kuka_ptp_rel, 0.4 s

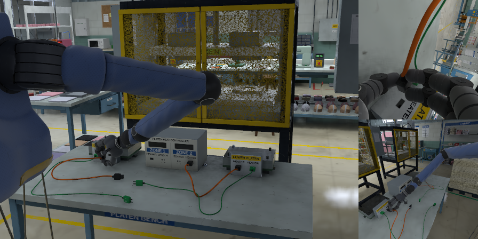R joints 76 42 -116 102 4 -2 62, 796 25 72, 37 80 -47, 4 49 87, 10, tips 0 -42 174, 15 -10 158, -15 -9 157. Torso joints 835. Base. Camera -834 -930 700, 92 30 -24, 31 -95 -3

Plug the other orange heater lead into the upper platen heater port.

PTP_REL {A1 -3.85, A2 0.85, A3 1.66, A4 1.42, A5 5.93, A6 -5.39, A7 -1.23}
GRIP(0.0)
